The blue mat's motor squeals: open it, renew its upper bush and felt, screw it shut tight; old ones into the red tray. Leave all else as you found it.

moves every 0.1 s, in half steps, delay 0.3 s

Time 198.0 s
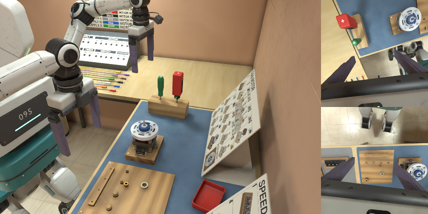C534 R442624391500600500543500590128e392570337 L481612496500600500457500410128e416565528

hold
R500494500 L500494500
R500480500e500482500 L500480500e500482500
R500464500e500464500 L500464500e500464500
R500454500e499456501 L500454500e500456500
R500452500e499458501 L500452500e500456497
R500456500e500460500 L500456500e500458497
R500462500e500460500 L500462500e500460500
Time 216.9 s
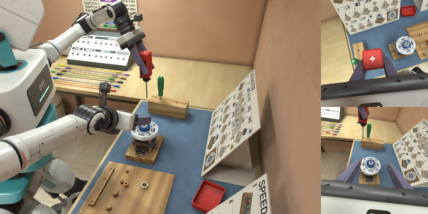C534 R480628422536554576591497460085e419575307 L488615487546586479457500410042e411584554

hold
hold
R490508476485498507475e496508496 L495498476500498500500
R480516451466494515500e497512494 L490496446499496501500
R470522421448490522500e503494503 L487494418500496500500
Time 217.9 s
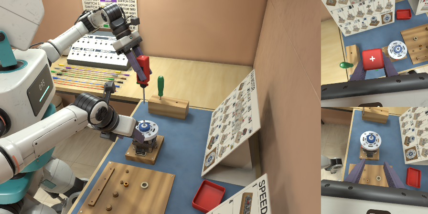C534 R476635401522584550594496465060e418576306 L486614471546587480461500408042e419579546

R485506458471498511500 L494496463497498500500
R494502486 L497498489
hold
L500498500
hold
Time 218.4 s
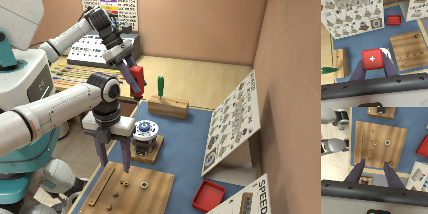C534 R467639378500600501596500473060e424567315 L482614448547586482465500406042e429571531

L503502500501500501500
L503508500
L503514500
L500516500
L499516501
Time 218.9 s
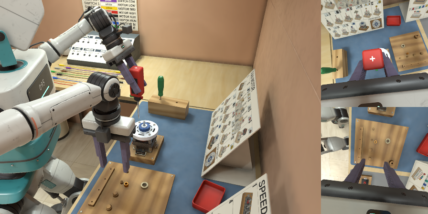C534 R466639377500600500596500473060e424566316 L483614448547586482465499406042e430571530

L500518500
L500518500
L499518499
hold
L501518499500500503500
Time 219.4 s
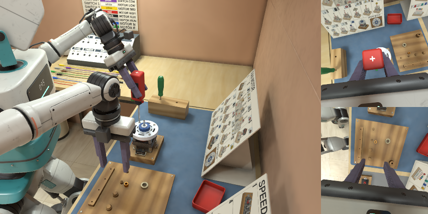C534 R466639377500600500596500473060e424566316 L483619448547587483465500406042e430573531

hold
hold
hold
L500520500
hold
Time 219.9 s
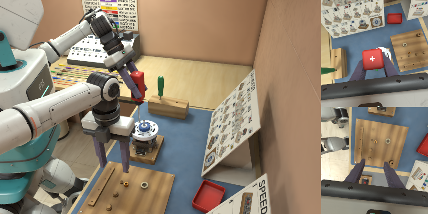C534 R466639377500600500596500473060e424566316 L483619448547587483465500406042e431573530

hold
hold
hold
hold
hold
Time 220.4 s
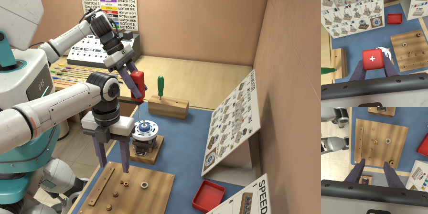C534 R466639377500600500596500473060e424566316 L483618448547586483465500406042e431573531

hold
hold
hold
hold
hold
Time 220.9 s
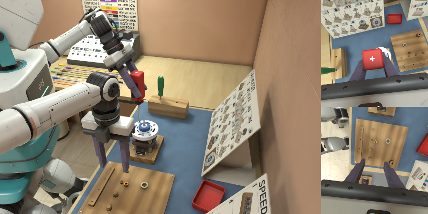C534 R466639377500600500596500473060e424566316 L483618448547586483465500406042e431573531

hold
L501522499
hold
hold
hold
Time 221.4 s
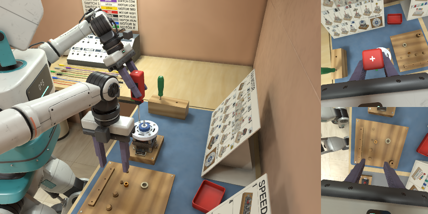C534 R466639377500600500596500473060e424566316 L483618448547586483465500406042e431573531

hold
hold
L501524501
hold
hold
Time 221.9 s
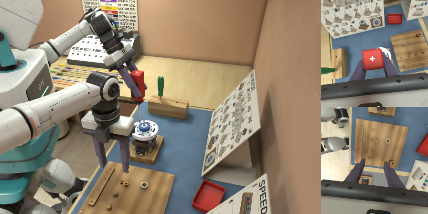C534 R466639377500600500596500473060e424566316 L483618448547586483465500406042e431573530

hold
L500518500500506503500
L500510497500510503500
L500492500499510501500
L500476497
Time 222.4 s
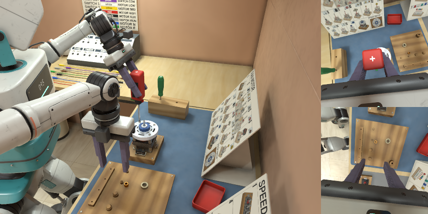C534 R466639377500600500596500473060e424566316 L483618448547586483465500406042e430573531

L495474487
L491486472500498500500
L486496454501494499500e515476459
L483502440501492499500e517472444
L485502447500494500500e514480450
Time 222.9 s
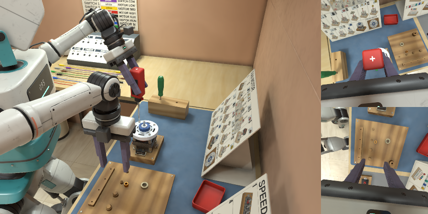C534 R466639377500600500596500473060e424566316 L483614447545587479459499409042e430573531

L489502462499496501500e511488466
L495504482
L498510496
L497518500500500500500
L497522500
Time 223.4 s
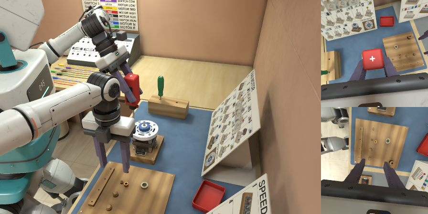C534 R466639377500600500596500473060e424566316 L479615434546587482465500406042e434568519

L500520500
L500520500
L500520500
hold
hold
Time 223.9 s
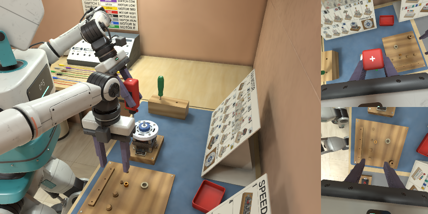C534 R466639377500600500596500473060e424566316 L479618433547587483465500406042e435569518

hold
hold
hold
hold
hold
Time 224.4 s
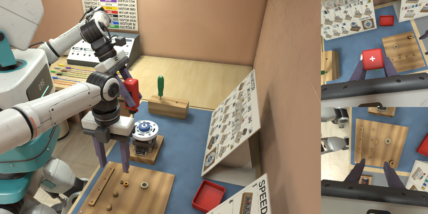C534 R466639377500600500596500473060e424566316 L479618433547586482465500406042e435569519

hold
hold
hold
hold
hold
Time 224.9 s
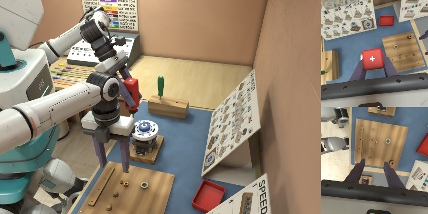C534 R466639377500600500596500473060e424566316 L479618433547586482465500406042e435569519

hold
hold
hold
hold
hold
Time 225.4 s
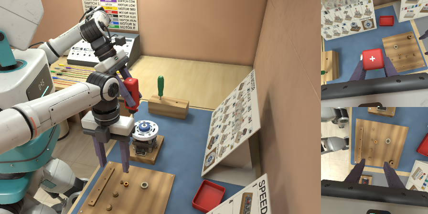C534 R466639377500600500596500473060e424566316 L479618433547586482465500406042e435569519

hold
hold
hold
L501526499
L501526499
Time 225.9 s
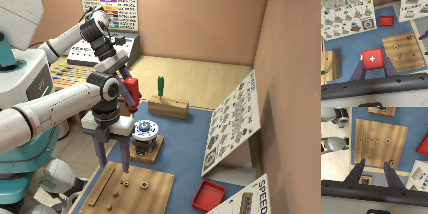C534 R466639377500600500596500473060e424566316 L479618433547586482465500406042e435569519

hold
hold
hold
hold
hold
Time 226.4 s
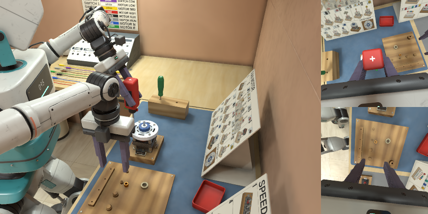C534 R466639377500600500596500473060e424566316 L479618433547586483465500406042e435569518

L500520500500504503500
L501510499500510503500
L501494499500510503500
L501478499499506501500
L511474497
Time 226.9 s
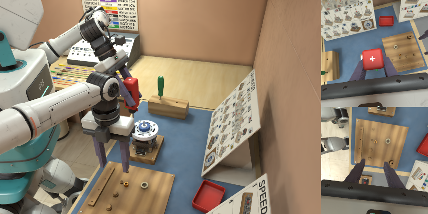C534 R466639377500600500596500473060e424566316 L479618433547586482464500407042e435569519

L525486494500498500500
L546498486500494500500
L560502483501492499500e515500464
L555502486501492499500e511498469
L539502491499494499500e507500479
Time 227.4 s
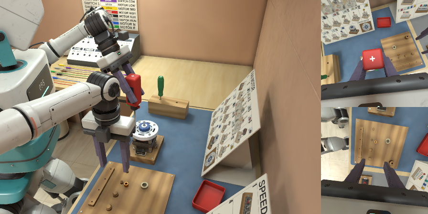C534 R466639377500600500596500473060e424566316 L482614432545587480460499408042e436569518

L520504497
L504508498
L500514500
L500522500
L500522500
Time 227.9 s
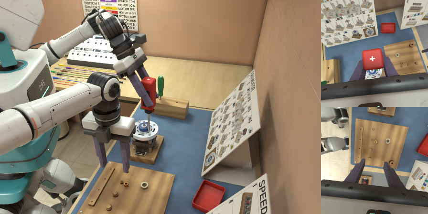C534 R466639377500600500596500473060e424566316 L494616429546587482465499406042e438570511

L499520499
L499518499500500500500
hold
hold
hold
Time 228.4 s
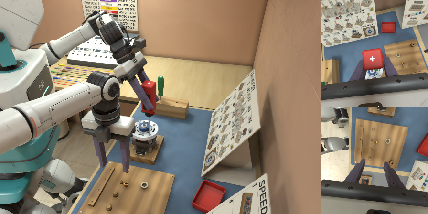C534 R466639377500600500596500473060e424566316 L494619429547587482465500406042e439571511

hold
hold
hold
hold
hold
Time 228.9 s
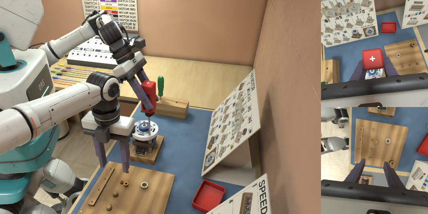C534 R466639377500600500596500473060e424566316 L494619429547586483465500406042e439571511

hold
hold
hold
hold
hold
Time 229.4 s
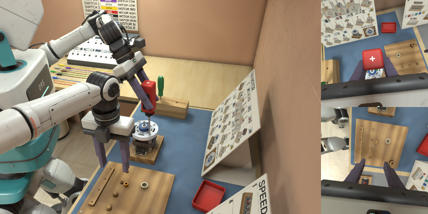C534 R466639377500600500596500473060e424566316 L494618429547586483465500406042e439571511

hold
hold
hold
hold
hold
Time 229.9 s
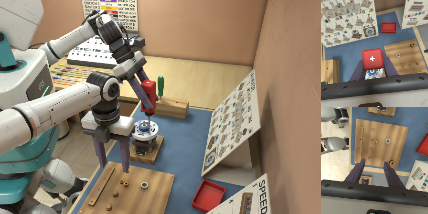C534 R466639377500600500596500473060e424566316 L494618429547586483465500406042e439571511

hold
L501524499
hold
L501524499
hold
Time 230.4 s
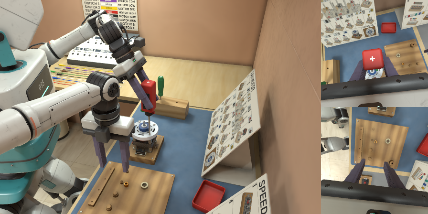C534 R466639377500600500596500473060e424566316 L494618429547586483465500406042e439571511

hold
L501518499500506503500
L501510499500510503500
L500492500499510501500
L500476500
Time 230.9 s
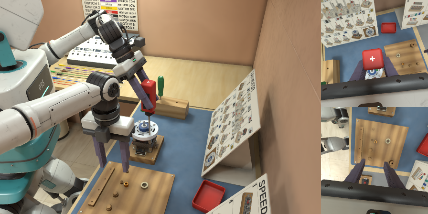C534 R466639377500600500596500473060e424566316 L494618429547586482465500406042e439571511

L502474510
L505486524500498500500
L514498549500494500500
L518502565500492500500
L515502556500492500500e485502536
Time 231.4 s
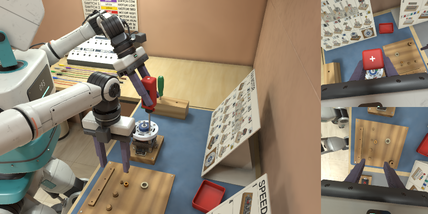C534 R466639377500600500596500473060e424566316 L494614430545587479459499409042e438571513

L509502539
L503504520503498500500
L500510506
L500516500
L500522500
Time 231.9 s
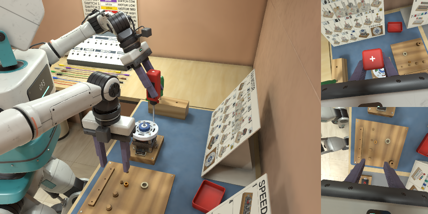C534 R466639377500600500596500473060e424566316 L498615443546587482464499407042e435573522

L500522500
L499518499
L500520500
hold
hold
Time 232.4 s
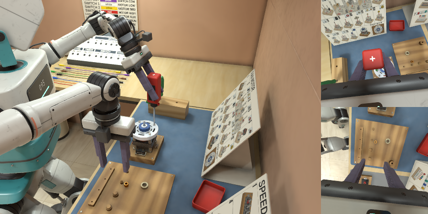C534 R466639377500600500596500473060e424566316 L498618444547587483465500406042e436574523

L500520500
hold
hold
hold
hold
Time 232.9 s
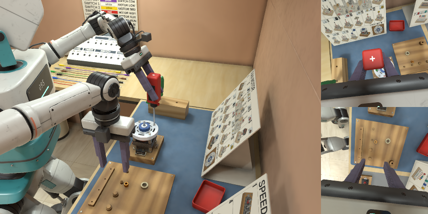C534 R466639377500600500596500473060e424566316 L498619444547586482465500406042e436575523

hold
hold
hold
hold
hold
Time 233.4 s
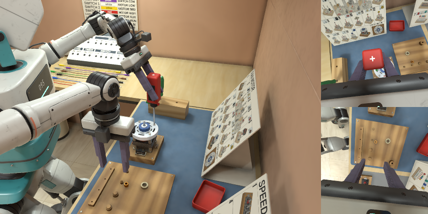C534 R466639377500600500596500473060e424566316 L498619444547586482465500406042e436575523

hold
hold
hold
hold
L501522499
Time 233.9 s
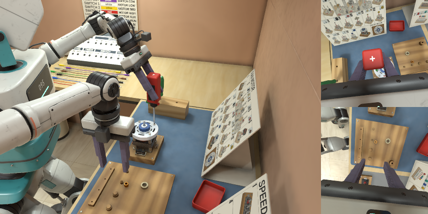C534 R466639377500600500596500473060e424566316 L498618444547586482465500406042e436574523

hold
hold
hold
hold
hold
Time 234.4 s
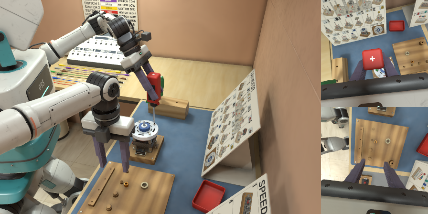C534 R466639377500600500596500473060e424566316 L498618444547586483465500406042e436574523

hold
L500524500
hold
hold
hold
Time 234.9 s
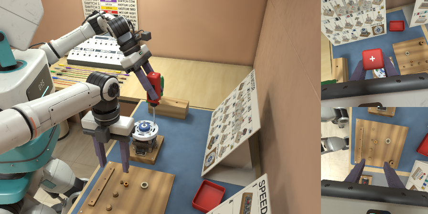C534 R466639377500600500596500473060e424566316 L498618444547586483465501406042e436574523

L501518499500504503500
R503502503 L501510499500510503500
R508502521 L501496499500510503500
R514500544 L500480500500506503500
R520500575 L499466501
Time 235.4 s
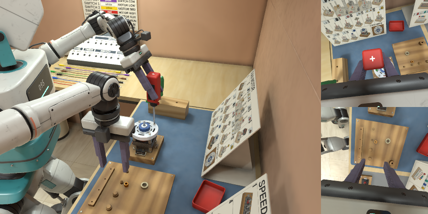C534 R466639377500600500596500473060e424566316 L498618444547586482464500407042e436574523

R528502601 L497466509
R532502614e559476601 L492484537499502499500e481496532
R532502617e552482605 L486498572e466508564
R531502618e546494605 L477504602e451522583
R532502617e541504608 L474506617e441528588
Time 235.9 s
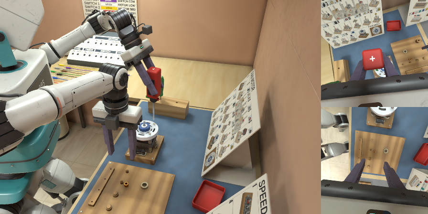C534 R471639393500600500596500473060e434562329 L498613444545587480459500409042e435573523

R534502615e534510610 L473506621501502501500e434532584
R532500611e525516607 L473506618e432532574
R525500587e515518586 L478506595e443524556
R518500559e508514558 L485504565
R511500529 L492500531
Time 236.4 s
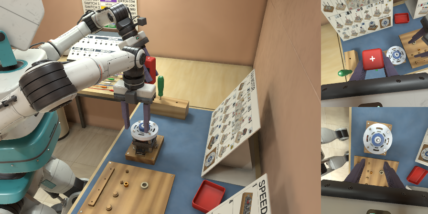C534 R480640426499600499596501473060e446561360 L492613472545586478458499409042e421579545

hold
hold
R501500499
hold
hold
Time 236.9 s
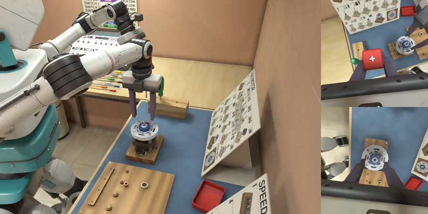C534 R484640440499600500596500473060e448564375 L488615487545587479457500410042e411584553

R500516500 L500498500
R500532500
R500548500
R500554500
R499540499
R499522499
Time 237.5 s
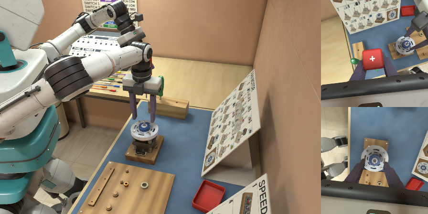C534 R484643440500600500596500473060e449566374 L488615487545587479458500409042e411583553

R500508500
hold
hold
hold
R500500500500500500460
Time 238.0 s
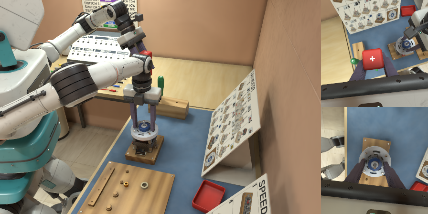C534 R484653440500600500596500473060e451569374 L488615487545587479458500409042e411583553

R500500500500500500460
R500500500500500500460
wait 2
R500500500500500500460
R500500500500500500490
R499500501500500500490
R499500501500500500490
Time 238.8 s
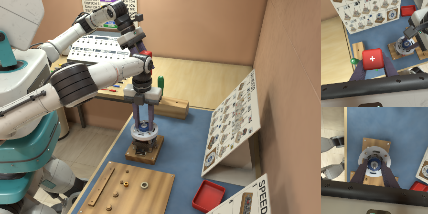C534 R484653440500600500596500473043e451569374 L488615487545587479458500409042e411583553

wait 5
R500496500
R500492500
R500488500
R500488500
hold
hold
hold
R499482499
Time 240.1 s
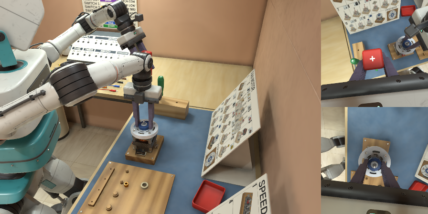C534 R484651440500600500596500473043e451569374 L488615487545587479458500409042e411583553

R499464499
R500444500
R500430500
R503430497e483472506
R511442491
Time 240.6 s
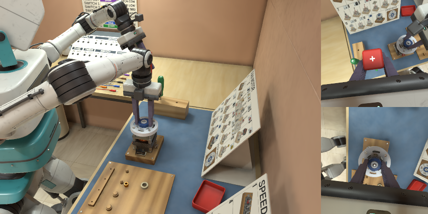C534 R484647440500600500596500473043e450567374 L488615487545587479458500409042e411583553

R539474474
R570504453
R586526441
R589540441
R577568449
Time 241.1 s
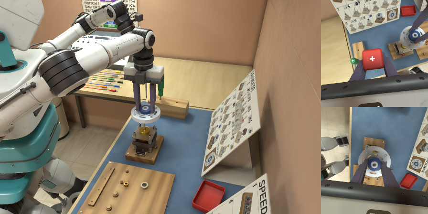C534 R488631437500600500596500473043e448563374 L488615487545587479458500409042e411584553

R560592460
R549604466
R542604474
R528598482e513548504
R513588493
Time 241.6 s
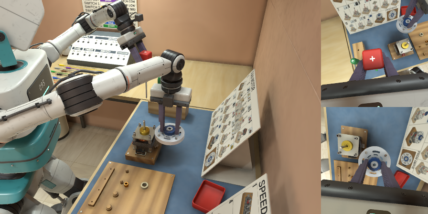C534 R509647423499600500596501473043e454576372 L488615487545587479458500409042e411584553

R504564498
R500544500
R497526500
R500514500
hold
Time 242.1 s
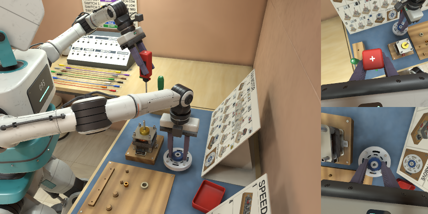C534 R516672419500600500596500473043e458590373 L488615487545587479458500409042e411584553

hold
hold
R497502500500500500517
hold
hold
hold
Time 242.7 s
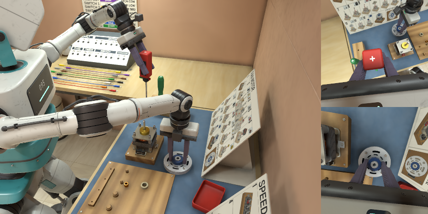C534 R516675419500600500596500473043e458592373 L488615487545587479458500409042e411584553

hold
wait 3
R500484500500500500496
R500464500
R490438502
R477418501
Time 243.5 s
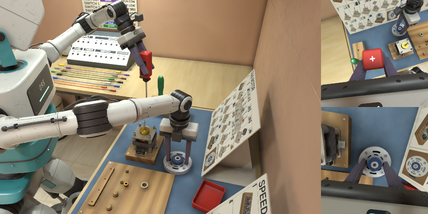C534 R516675419500600500596500473060e458592373 L488615487545587479458500409042e411584553

R459406502
R444404507
R435410516
R433422527e474440492
R429448551e479454516
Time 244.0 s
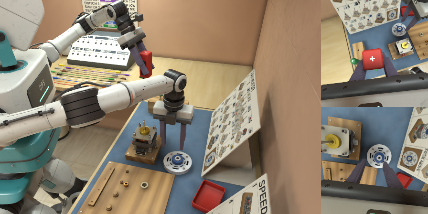C534 R509655419501600500596499473056e456580368 L488615487545587479457500409042e411584553

R425476575e485472536
R434492578e491484544
R446504565e495492540
R467530540e503506523
R488556516e510518510
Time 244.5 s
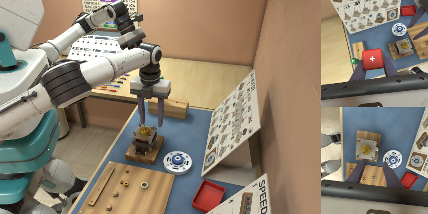C534 R490640433500600500596499473056e449566369 L488615487545587479458500409042e411584553

R497568503
R500564500
R500544500
R499522499
R499510499
